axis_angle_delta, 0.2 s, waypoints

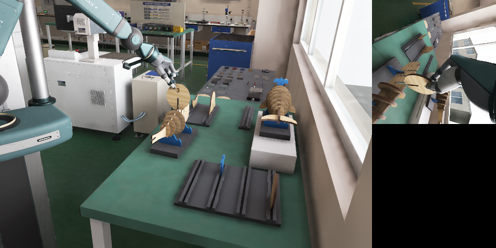R 171 586 236, 48 28 -83, -43 90 6, 0, tips 15 35 125, 17 51 125, 7 45 64. Base. Camera 1002 -104 541, -68 62 -40, 66 75 3

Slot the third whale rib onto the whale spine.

position: 0.0 0.0 -1.9; rotation: 0.11 -0.57 0.81 0.4; thumb: 0.2 0.9 -0.2; index: 0.0 -0.2 -0.1; middle: 0.0 0.0 0.1
base: 0.0 0.0 0.0
